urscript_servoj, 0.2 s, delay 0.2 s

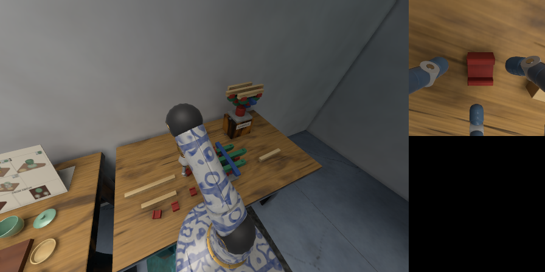R joints -14 39 -13 114 17 28 -91, 479 21 56, 0 0 -100, 17 98 0, 70, tips 0 -43 147, 37 21 146, -37 21 147. Torso joints 575. Base. Head -24 45. Camera 14 118 802, 65 -29 -70, -41 -91 0
servoj([-0.2432, 0.6812, -0.2305, 1.9948, 0.2977, 0.4947, -1.5966])
rq_move(130)
set_thumb([0.000, -0.043, 0.147])
set_index([0.037, 0.021, 0.146])
set_middle([-0.037, 0.021, 0.147])
set_torso([0.575])
set_base([0.000, 0.000, 0.0000])
set_head([-0.4216, 0.7818])

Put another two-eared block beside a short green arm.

servoj([-0.2476, 0.7837, -0.2173, 1.9678, 0.3652, 0.4253, -1.6386])
rq_move(182)
set_thumb([0.000, -0.029, 0.147])
set_index([0.026, 0.015, 0.146])
set_middle([-0.026, 0.015, 0.147])
set_base([0.000, 0.000, 0.0001])
